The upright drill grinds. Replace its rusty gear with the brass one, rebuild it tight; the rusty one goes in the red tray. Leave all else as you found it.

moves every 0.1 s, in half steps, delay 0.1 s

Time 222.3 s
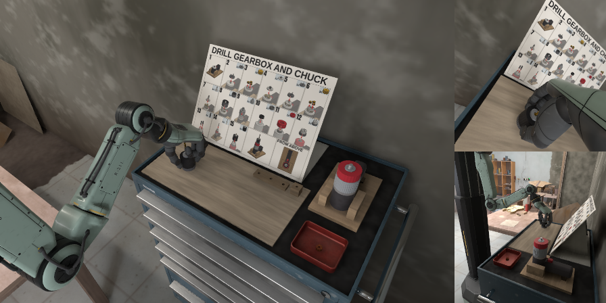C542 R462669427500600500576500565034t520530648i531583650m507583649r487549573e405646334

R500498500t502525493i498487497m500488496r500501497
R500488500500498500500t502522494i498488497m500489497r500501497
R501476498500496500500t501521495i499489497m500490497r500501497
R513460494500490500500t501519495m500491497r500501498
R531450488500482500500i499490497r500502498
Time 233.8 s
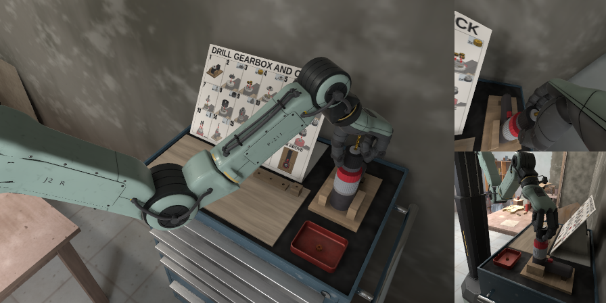C542 R566633386501600499589500546047t520523648i531589650m508589649r487549579e469617345

R502500501503422502500
R502500501502422501500
R500500500501424503500
R500498500502428504500
R500498500503432502500
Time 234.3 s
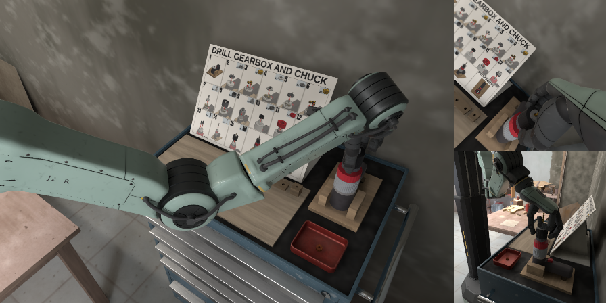C542 R566633386501600499535500594047t520523648i531589650m508589649r487549579e480605340

R498498499502442501500
R498498499501452503500
R500500500499454502500
R500500500500458500500t500502500i500498500m500498500
R500498500500464500500t500505500i500495500m500496500
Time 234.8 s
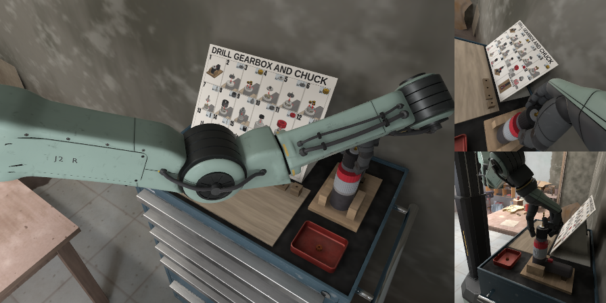C542 R566634386500600500487500599047t520523648i531589650m508589649r487549579e491586340

R500498500500470500500m500496500
R499498502500484500500t500504500i500495500m500496500
Rt500504500i500496500m500496500
Rt500499500i500499500m500501500
R500500500500502500500t501511498i499495499m500496499r500500499
Rt502525494i499489497m499490497r500500496
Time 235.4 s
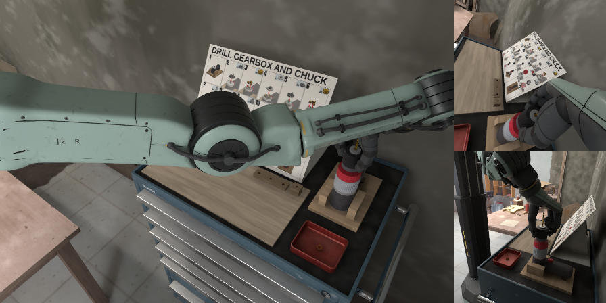C542 R566633386500600500474500596039t520526649i531583650m508584649r487549579e494577341

R500500500500504500500t503535489i498484495m499485495
R500498500500516500500t503532490m499487495r500500496
R499498502500528500500i498483495m500486495r500500497
R499498502500538500500t502529492i498484496m500487496r500500497
R499498502500544500500t502527492i498485496m500488496r500501497
